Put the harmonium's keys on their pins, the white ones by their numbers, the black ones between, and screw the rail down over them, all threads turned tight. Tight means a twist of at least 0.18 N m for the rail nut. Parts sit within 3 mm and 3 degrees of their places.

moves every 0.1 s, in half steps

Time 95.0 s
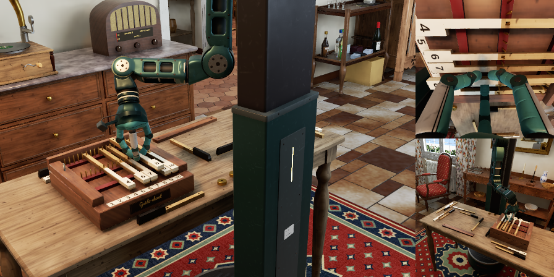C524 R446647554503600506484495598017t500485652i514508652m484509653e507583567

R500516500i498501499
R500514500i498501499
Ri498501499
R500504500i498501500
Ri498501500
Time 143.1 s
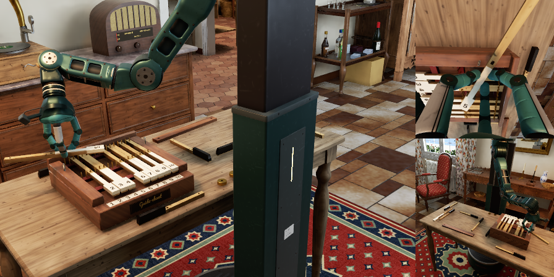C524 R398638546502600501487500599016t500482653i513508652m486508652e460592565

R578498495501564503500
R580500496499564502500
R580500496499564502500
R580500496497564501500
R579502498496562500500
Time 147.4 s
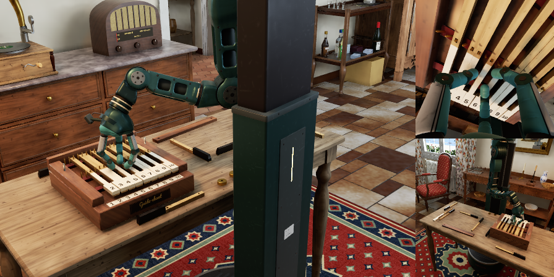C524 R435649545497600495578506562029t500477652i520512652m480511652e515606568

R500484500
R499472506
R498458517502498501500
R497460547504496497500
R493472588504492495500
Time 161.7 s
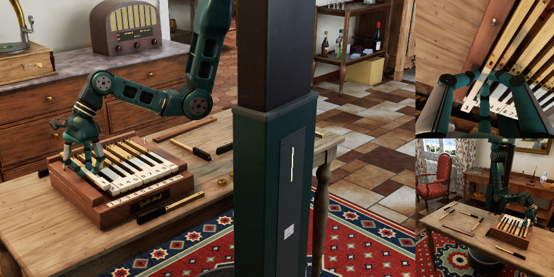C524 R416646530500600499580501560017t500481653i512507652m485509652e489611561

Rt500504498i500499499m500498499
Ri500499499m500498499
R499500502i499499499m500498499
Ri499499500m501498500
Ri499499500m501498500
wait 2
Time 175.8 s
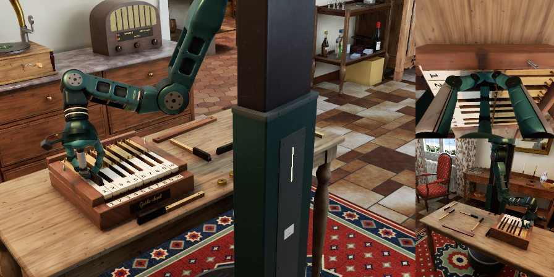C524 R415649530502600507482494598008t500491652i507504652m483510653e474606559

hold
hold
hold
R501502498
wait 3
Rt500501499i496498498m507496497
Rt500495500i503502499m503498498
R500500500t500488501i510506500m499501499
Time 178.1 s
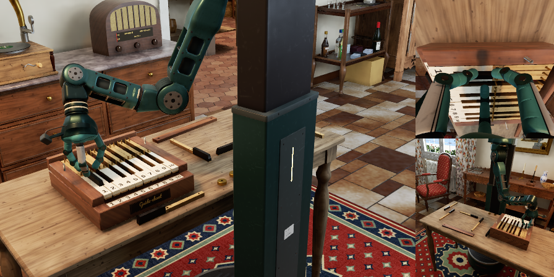C524 R415645531502600506483494598030t500477652i520512653m480512652e473606559

R510466538495524502500
R515480565495540502500
R521490586495550502500
R523496595495554502500
R525498596496554503500
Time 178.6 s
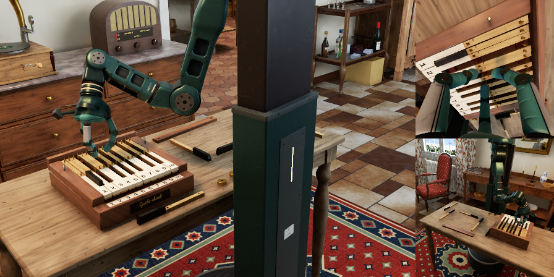C524 R420639548501600501519499598030t500477652i520512653m480512652e483609566

R525500596499554502500
R523500595502552501500
R522502597503552499500
R524502598500552500500
R525502599500552500500
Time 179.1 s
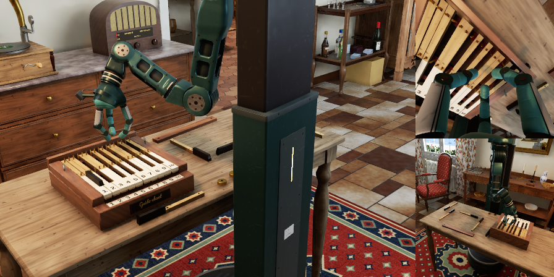C524 R427638576500600499567501574030t500477652i520512653m480512652e494612571

R525502599503552499500
R524502598503552499500
R524502598503552499500
R524502598503552499500
R524502598503552499500
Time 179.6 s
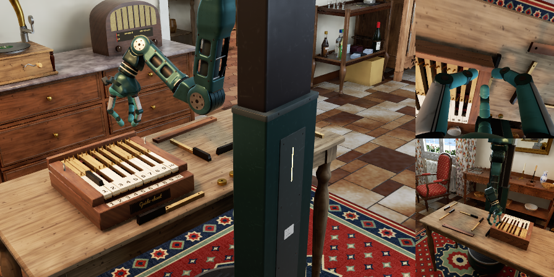C524 R433638600500600500592500539030t500477652i520512653m480512652e498612573

R525502599501552498500
R525502599500552500500
R525502599502550501500
R525502599503550499500
R524502598503552499500
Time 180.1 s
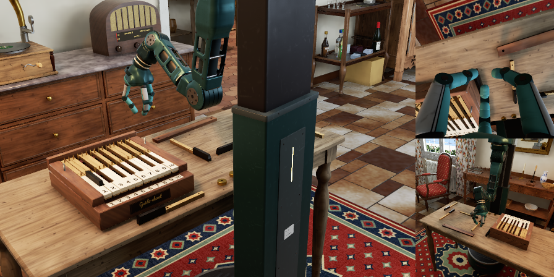C524 R441638626500600499600500493030t500477652i520512653m480512652e496611580

R525502599503552499500
R525502599503550499500
R525502599501548498500
R525502594500546500500
R523500586502540501500
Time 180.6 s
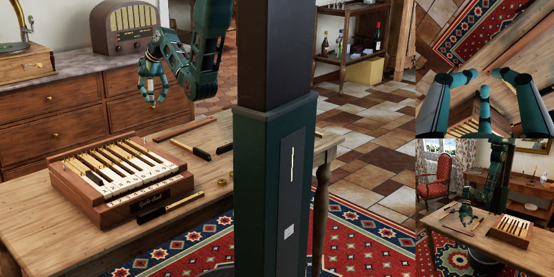C524 R449638654500600499584500446030t500477652i520512653m480512652e493608591

R519502571503534499500
R515502556503526499500
R510502543502520501500
R507500528502512501500
hold
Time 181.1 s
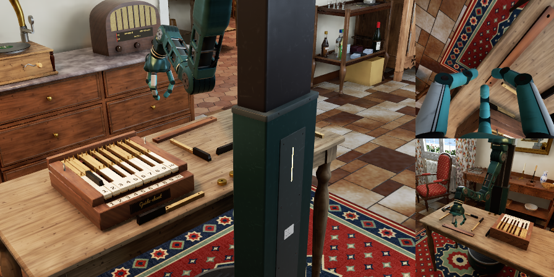C524 R452638666500600500573500431030t500477652i520512653m480512652e492605598

hold
hold
hold
B500500499
B500500489
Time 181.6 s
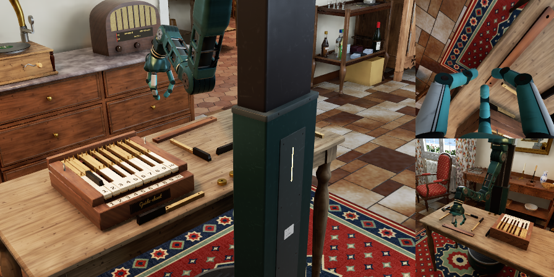C524 R452638666500600500573500431030t500477652i520512653m480512652e492605598

B500500472
R502502501 B500500457
R504502502 B500500454
B500500465
B499500483
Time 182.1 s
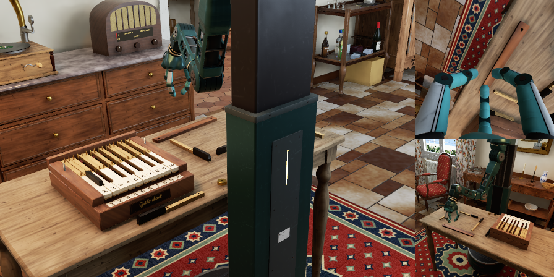C524 R468638674500600500563500422030t500477652i520512653m480512652e498605602

R496502498 B494500497
B484500502
B472500502
B461500502
B451500501
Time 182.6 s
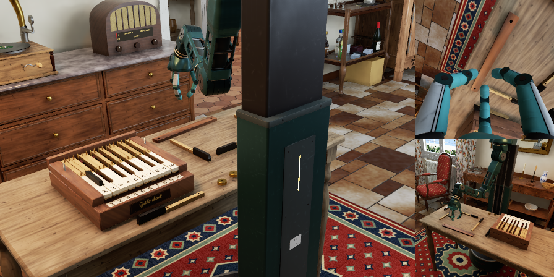C524 R474639666500600500563500423030t500477652i520512653m480512652e505605594

B443500501
B437500500
B434500500
B432500500
R500502500 B433500501
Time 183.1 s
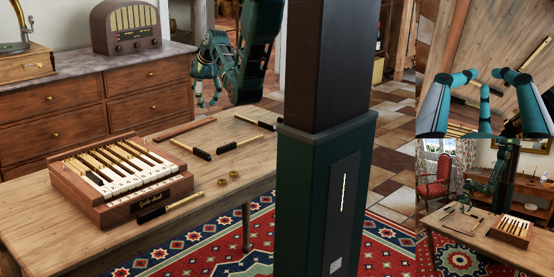C524 R497638638500600500563500423030t500477652i520512653m480512652e526605568

B436500501
B441500501
B447500500
B455500500
B465500500
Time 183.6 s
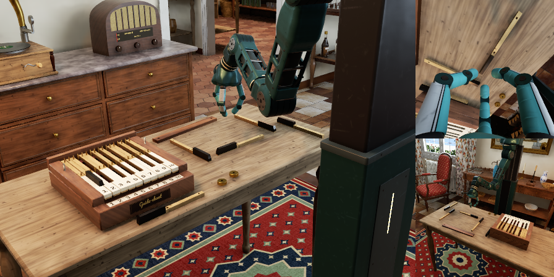C524 R516638615500600501564501423030t500477652i520512653m480512652e545605545

B477500500
B489500500
hold
hold
hold
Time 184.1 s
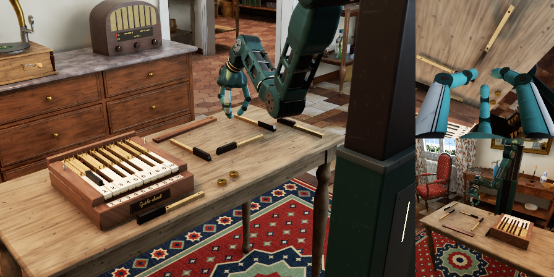C524 R518638612500600500564500423030t500477652i520512653m480512652e548605542

hold
hold
hold
hold
hold
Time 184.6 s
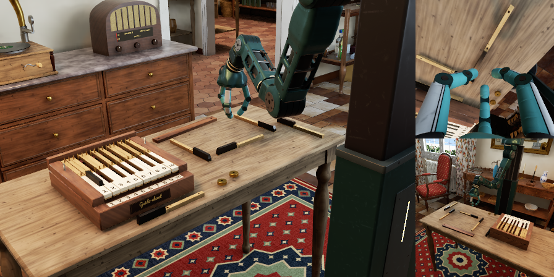C524 R518638612500600501564501423030t500477652i520512653m480512652e548605542

hold
hold
R500524504
R498548508500502500500
R497568510
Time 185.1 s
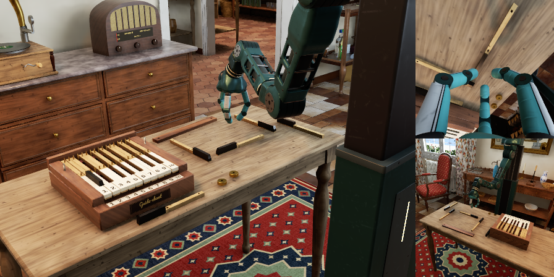C524 R518642613500600500563500422030t500477652i520512653m480512652e548605541

R497572510
R497562505
R499546502500500500500
R499526502
hold
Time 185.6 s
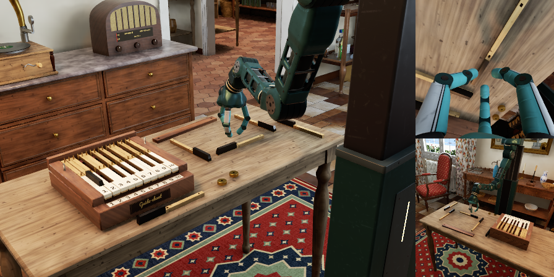C524 R518655613500600500563500422030t500477652i520512653m480512652e549606540

hold
hold
hold
R498506504
R496506505
hold
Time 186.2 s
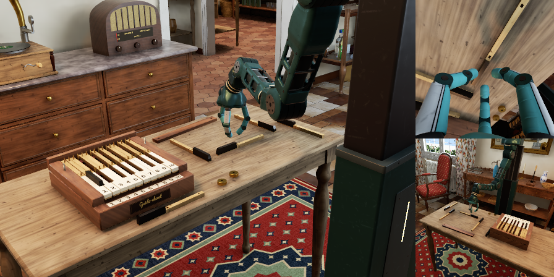C524 R518655614500600500563500422030t500477652i520512653m480512652e549606540

hold
hold
R501524503
R502544501
R501552498500502500500
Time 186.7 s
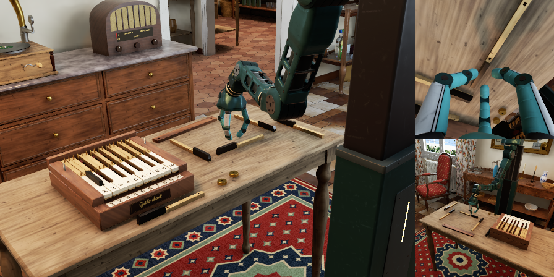C524 R518659613500600500563500422030t500477652i520512653m480512652e549606540

R499548502
R498538504
R498526504
R498516504
hold
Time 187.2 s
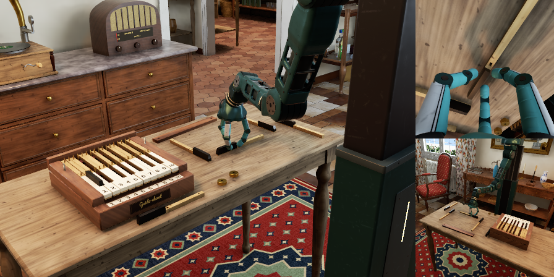C524 R518667613500600500562500422030t500477652i520512653m480512652e549606539

hold
hold
Rt500505500i495497499m503498500
hold
Rt500505500i495497500
Rt500505500i496498500m503498500
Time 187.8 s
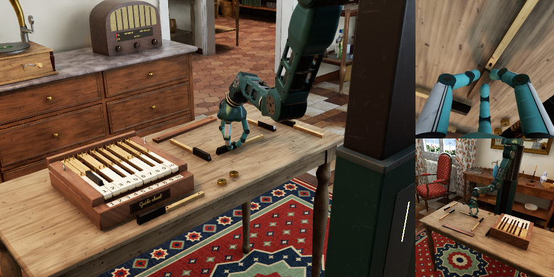C524 R518667613500600500562500422022t500481652i516509652m482510652e549606539

Rt500505500i496498500m503498500
Rt500499500i500500499m503498501
Rt500499499m504498500
Rm505497500
Rm505497500
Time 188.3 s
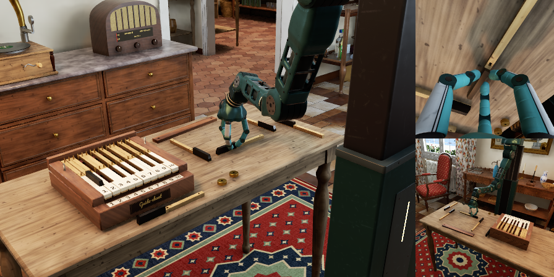C524 R518667613500600500562500422018t500482652i515509652m486508653e549606539

Ri501501501m505497500
Rt500502499i498499499m503498498
Rt500505498i495497498m505497496
R498502504
R496498503t500505498m503498498
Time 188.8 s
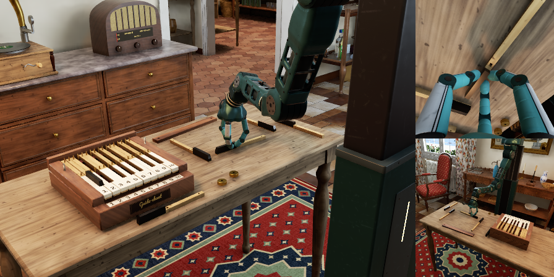C524 R518667613500600500562500422013t500482652i513507651m490506651e549606539

R496488503i498499499m502498499
R499476502m502498499
R499468502m501498499
R498462504
R498464504i500498500m501498499
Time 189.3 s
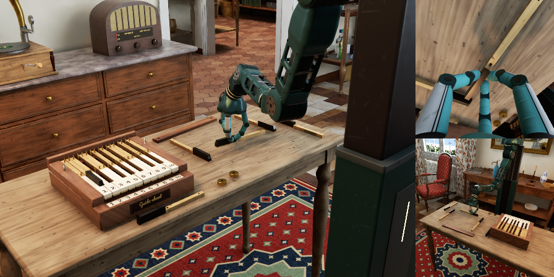C524 R518659613500600500562500422013t500482652i512507651m490506651e549606539

R498472504i500498500m501497499
R498484504t500505498i500498499m501497499
Ri499497499m501497499
Ri500497499m501497499
Ri500497499m501497499
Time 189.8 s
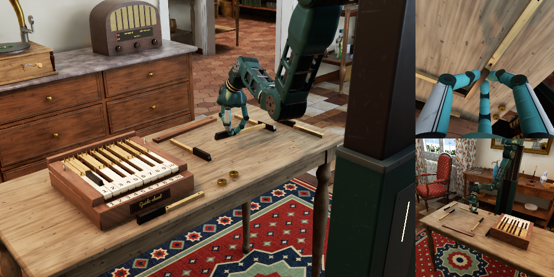C524 R518655613500600500562500422013t500482652i512507651m490506651e549606540

Ri500497499m500497499
R492500498500494500500i500497500m500497500
R481494489500484500500i500497500m500497500
R468488478498474499500t500506498i500497500m500497500
R455482469498464499500i500497499m501497499
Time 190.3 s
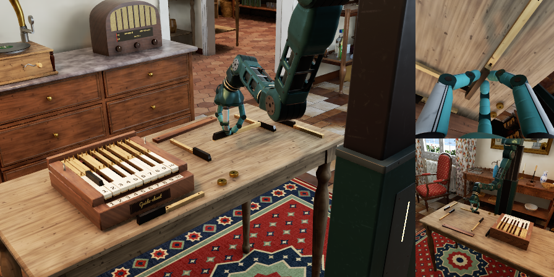C524 R515653611500600500570500429013t500482652i512507651m490506652e548606539

R443478461500458500500t500505498i500497499m501497499
R436478453500452500500i500497499m501497499
R431478449498450499500i500497500m501497499
R430478448497450501500i500497500m501497499
R428480447499450502500i500497499m500497499
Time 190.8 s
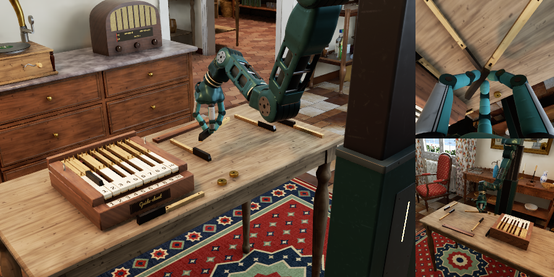C524 R500647600501600500592499460013t500482652i513507651m490506652e543605538

R428482447500450500500i500497499m500497499
R428480447500450500500i500497499m500497499
R428480447497450501500i500497499m501497499
R428484447497450501500i500497499m501497499
R428486447499450502500i500497500m501497500
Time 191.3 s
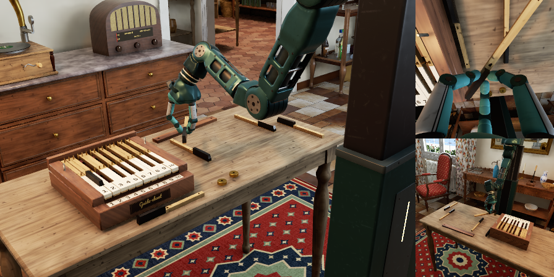C524 R481640585500600500600500505013t500482652i512507651m490506652e534603538

R426488446499450502500i500497500m501497500
R428490447501448503500i500497500m501497499
R430492448500450504500i500497499m500497499
R435498451499452506500i500497499m500497499
R442506459499456506500i500497499m500497499
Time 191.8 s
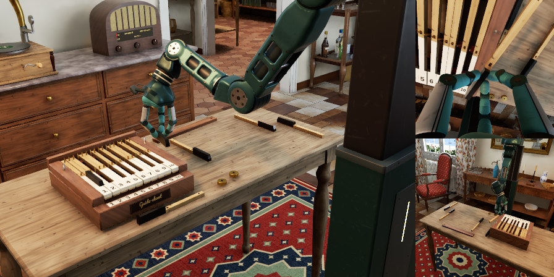C524 R463637570498600501587501550013t500482652i512507651m490506652e524598539

R455514469499464506500i500497499m501497499
R471524482498478504500i500497500m501497499
R487534496499490502500i500497500m500497499
R495532502i500497499m500497499
R498520504i500497499m500497499
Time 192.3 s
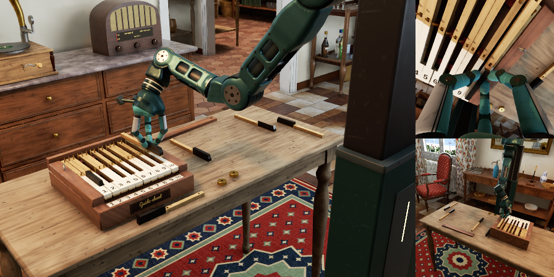C524 R455642564495600500573504568013t500482652i512507652m490506652e520596538

Ri500497499m501497499
Ri500497499m501497499
Ri500497499m501497499
Ri500497499m501497499
R496506500503502499500i500497500m501497500
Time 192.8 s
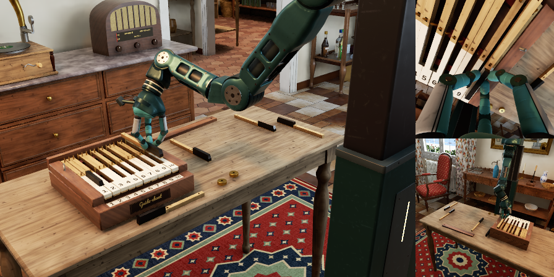C524 R455643564495600500573504568013t500482652i512507651m490506652e520597538

R496508500i501497500m501497500
R496510500i500497499m501497499
R496510503i500497499m500497499
R496512503i500497500m500497499
R496516503i500497500m500497499
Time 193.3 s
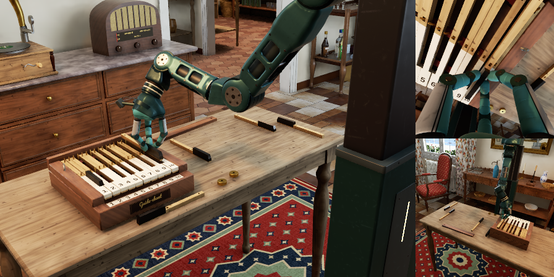C524 R455644564495600501574503568013t500482652i513507651m490506652e520597537

R496520503i500497500m501497499
R498520504i500497499m501497499
R496520503i500497499m501497499
R496518503i500497499m501497499
R496512503i500497499m501497499
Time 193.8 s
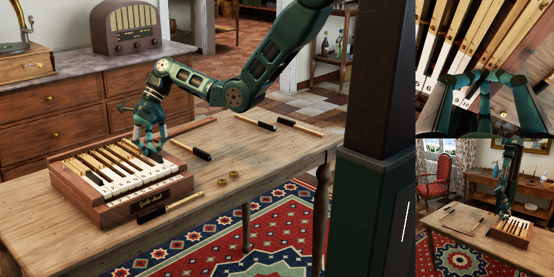C524 R455648564495600501574503567013t500482652i512507651m490506652e521597537

Ri500497499m501497499
Ri501497499m501497499
Ri501497500m501497499
Rt500503499i500498500m500498500
Rt500499500i499500500m501500500
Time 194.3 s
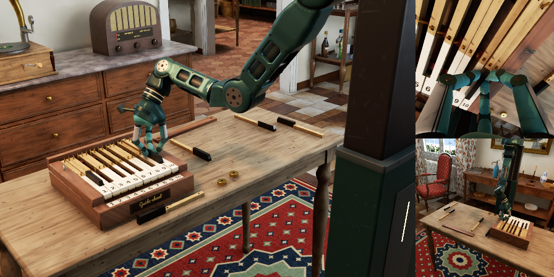C524 R455648564495600501574503567013t500482652i513507651m490506652e521597537

Ri501500500m499501500
Rt500499500i502501500m498501500
Rt500498500i503502500m497502500
Rt500497500i503502500m497502500
Rt500496499i504503500m492504500
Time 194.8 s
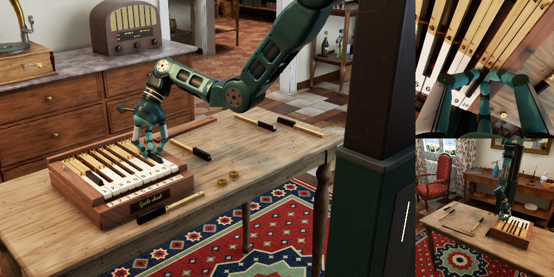C524 R455648564495600501574503567018t500479653i515508651m488507652e521597537

Rt500498500i504502501
Ri504502501
hold
hold
hold
R496502503
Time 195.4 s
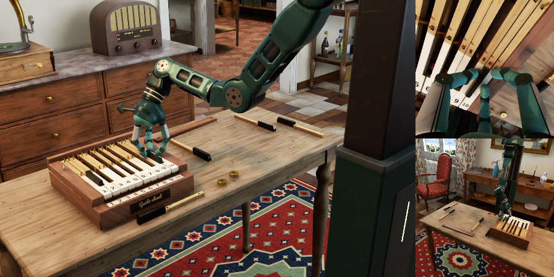C524 R455648564495600501574503567029t500477653i520511652m480511652e521597537

R496500503
R496494503
R496486503
R501476512499500497500
R512464526
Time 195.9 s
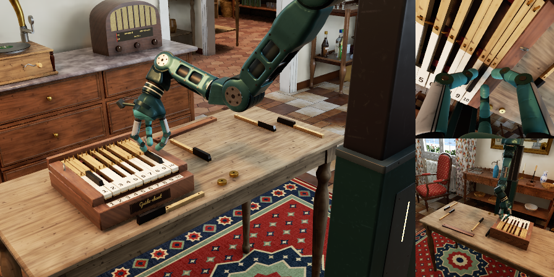C524 R456643565496600501574502568029t500477653i520511652m480511652e520597538

R532468549498500495500
R556484578496502494500
R572508599496502494500
R577530606
R574550600499502497500
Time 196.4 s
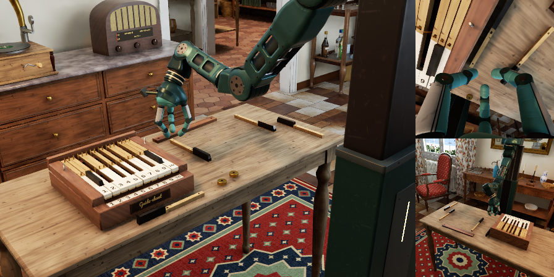C524 R473643586499600499575501567029t500477653i520511652m480511652e525594548

R568560593501504498500
R559560580503504499500
R549556568503504499500
R536550555
R524542543500502500500
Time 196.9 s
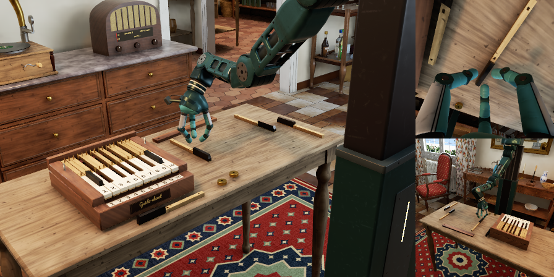C524 R488656603500600500576500564029t500477653i520511652m480511652e530588559

R511530528
R502516514
R496508509
hold
hold
